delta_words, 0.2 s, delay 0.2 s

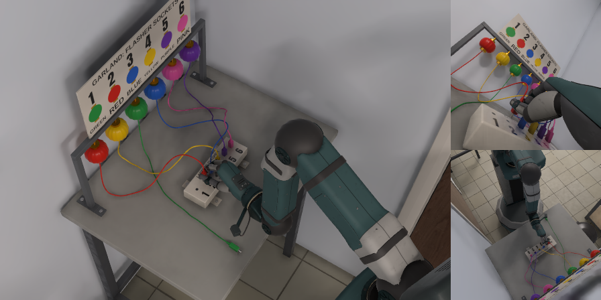R -28 1440 920, -57 61 55, -34 -79 52, 0, tips 42 49 117, 21 48 120, 6 34 76. Camera 1501, 1 82 57, 100 -1 0

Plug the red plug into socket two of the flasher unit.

R down 18 tipaway 0t484514495i500496498m500500500
